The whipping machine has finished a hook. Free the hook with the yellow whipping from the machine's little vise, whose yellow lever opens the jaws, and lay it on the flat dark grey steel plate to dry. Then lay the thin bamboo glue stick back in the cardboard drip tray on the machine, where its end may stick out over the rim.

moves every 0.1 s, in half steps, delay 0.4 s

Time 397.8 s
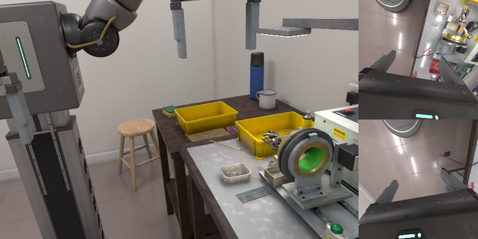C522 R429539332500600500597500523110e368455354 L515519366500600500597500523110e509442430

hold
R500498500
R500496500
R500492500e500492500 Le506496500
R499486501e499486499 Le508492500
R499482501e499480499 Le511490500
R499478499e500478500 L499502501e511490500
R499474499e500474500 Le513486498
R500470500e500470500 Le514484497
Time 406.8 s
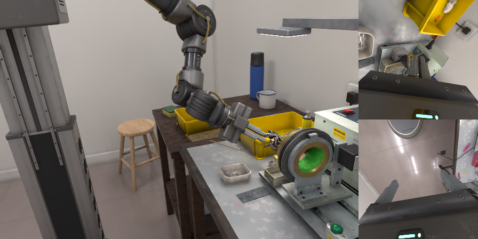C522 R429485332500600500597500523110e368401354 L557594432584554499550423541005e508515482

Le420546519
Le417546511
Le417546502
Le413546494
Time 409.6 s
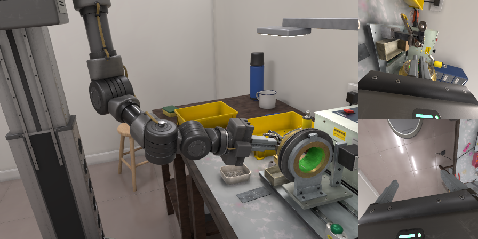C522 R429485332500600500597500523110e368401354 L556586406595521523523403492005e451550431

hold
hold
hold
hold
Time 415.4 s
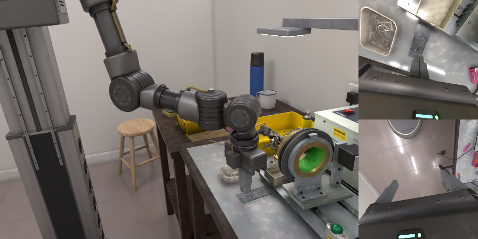C522 R429485332500600500597500523110e368401354 L534614397500600500542500409000e464549432

L500514500
L501520501
L500520503
L500518503
L499516501
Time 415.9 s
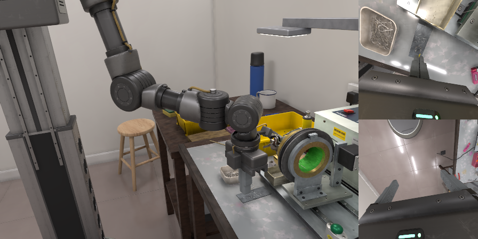C522 R429485332500600500597500523110e368401354 L534615397500600500542500409000e465549432

L500510500
hold
hold
hold
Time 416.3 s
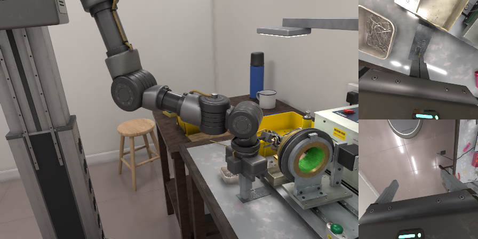C522 R429485332500600500597500523110e368401354 L534619398500600500542500409000e465548432

L500500500500502500516
hold
hold
hold
hold
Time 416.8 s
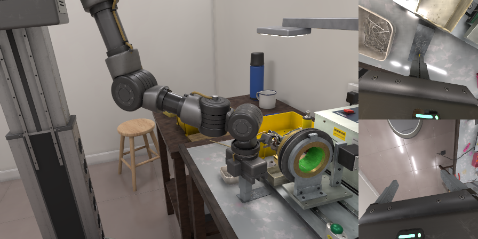C522 R429485332500600500597500523110e368401354 L534620398500600500541500409000e466548432

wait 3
L500474500502500491514
L499448501506502481500
L500424506510506471500
L502418513513508465500
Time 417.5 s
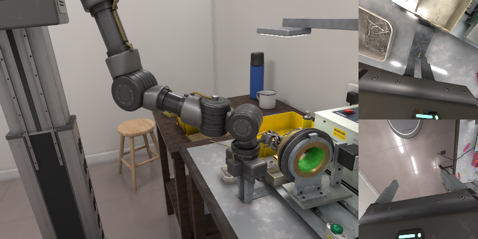C522 R429485332500600500597500523110e368401354 L534620398500600500541500409016e466548432

L508430527513508463500
L515454540513508463500
L522476553513508463500
L524488560513510463500
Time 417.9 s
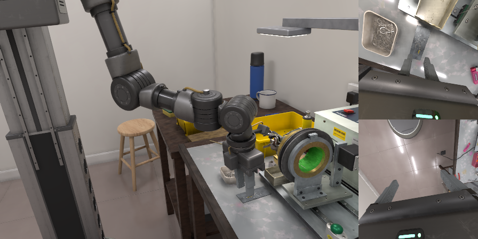C522 R429485332500600500597500523110e368401354 L534609398514599504539499408030e464549444

L524494563513510463500e594434599
L522494561513508463500e609420576
L522494561514508464500e625408544
L524496563514508464500
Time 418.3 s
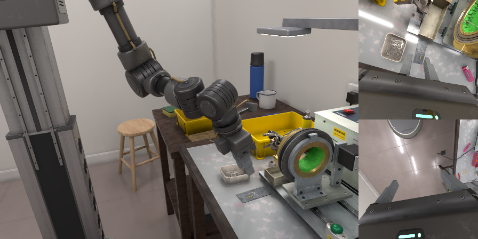C522 R429485332500600500597500523110e368401354 L537601406539591512533498406030e476542468

L524500563513508465500
L528502561511508467500
L536510549509506476500
L541520532
